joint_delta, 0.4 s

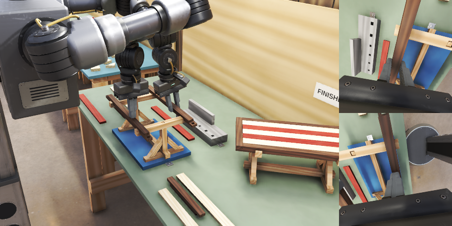R joints 102 1 -111 130 -67 -3 124, 337 -56 176, 0 0 -100, -100 -3 0, 0. L joints 98 -11 -111 86 -70 -2 -83, 506 -55 163, 20 1 -98, -98 0 -20, 20. Torso joints 822. Base. Camera -66 -1016 714, 44 77 -46, 87 -49 1

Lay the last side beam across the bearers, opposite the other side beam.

R498500499495500500496500 L489498498430504583441481 T499 B500500500
